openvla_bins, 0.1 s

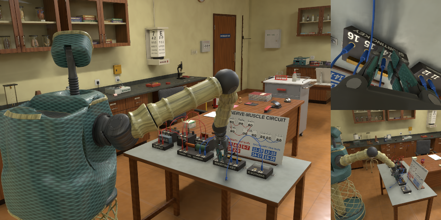R 364 302 1853, 17 88 45, -88 -7 47, 22. Base. Camera 817, -4 -97 -24

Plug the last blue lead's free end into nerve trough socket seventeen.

127 126 127 128 128 128 49 128 128 128
